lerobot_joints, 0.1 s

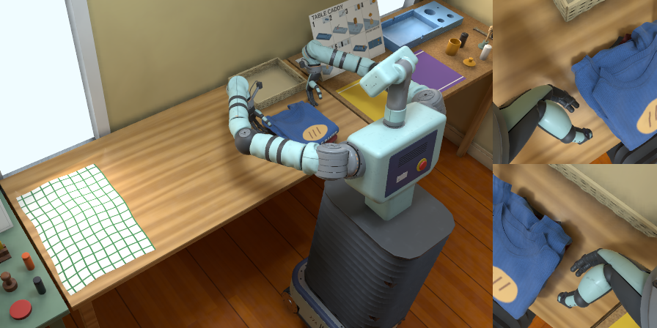R joints 79 35 -53 54 153 -144 103, 517 -137 82, -90 23 -36, 37 1 -93, 42, tips 13 12 104, 18 67 105, 3 67 105. L joints 76 41 -54 64 152 -135 105, 502 143 82, -88 -32 -36, -37 -1 93, 43, tips 13 -12 105, 18 -66 105, 3 -67 105. Torso joints 189. Base. Camera -607 1173 1491, 52 -44 -73, -60 -80 6
{"right_j1.pos": 79.2, "right_j2.pos": 35.1, "right_j3.pos": -52.7, "right_j4.pos": 54.0, "right_j5.pos": 153.2, "right_j6.pos": -143.5, "right_j7.pos": 103.2, "right_grip.pos": 53, "right_thumb_x.pos": 12.7, "right_thumb_y.pos": 11.9, "right_thumb_z.pos": 104.5, "right_index_x.pos": 17.9, "right_index_y.pos": 66.6, "right_index_z.pos": 105.2, "right_middle_x.pos": 3.1, "right_middle_y.pos": 67.3, "right_middle_z.pos": 105.0, "left_j1.pos": 76.1, "left_j2.pos": 41.4, "left_j3.pos": -53.8, "left_j4.pos": 64.2, "left_j5.pos": 152.3, "left_j6.pos": -135.0, "left_j7.pos": 105.4, "left_grip.pos": 53, "left_thumb_x.pos": 12.6, "left_thumb_y.pos": -11.6, "left_thumb_z.pos": 104.6, "left_index_x.pos": 17.6, "left_index_y.pos": -66.3, "left_index_z.pos": 105.5, "left_middle_x.pos": 3.4, "left_middle_y.pos": -67.3, "left_middle_z.pos": 104.9, "t1.pos": 189.2, "forward.pos": 0.0, "left.pos": 0.0, "turn_left.pos": 0.0}

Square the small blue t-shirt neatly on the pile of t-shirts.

{"right_j1.pos": 78.9, "right_j2.pos": 37.6, "right_j3.pos": -52.2, "right_j4.pos": 57.8, "right_j5.pos": 152.5, "right_j6.pos": -142.0, "right_j7.pos": 103.0, "right_grip.pos": 53, "right_thumb_x.pos": 12.9, "right_thumb_y.pos": 11.5, "right_thumb_z.pos": 104.7, "right_index_x.pos": 18.0, "right_index_y.pos": 67.2, "right_index_z.pos": 105.4, "right_middle_x.pos": 3.1, "right_middle_y.pos": 67.1, "right_middle_z.pos": 105.0, "left_j1.pos": 76.0, "left_j2.pos": 43.5, "left_j3.pos": -53.1, "left_j4.pos": 67.5, "left_j5.pos": 151.3, "left_j6.pos": -134.1, "left_j7.pos": 105.9, "left_grip.pos": 53, "left_thumb_x.pos": 13.1, "left_thumb_y.pos": -11.7, "left_thumb_z.pos": 104.6, "left_index_x.pos": 17.6, "left_index_y.pos": -66.3, "left_index_z.pos": 105.5, "left_middle_x.pos": 3.4, "left_middle_y.pos": -67.9, "left_middle_z.pos": 104.9, "t1.pos": 189.0, "forward.pos": 0.1, "left.pos": 0.0, "turn_left.pos": 0.0}
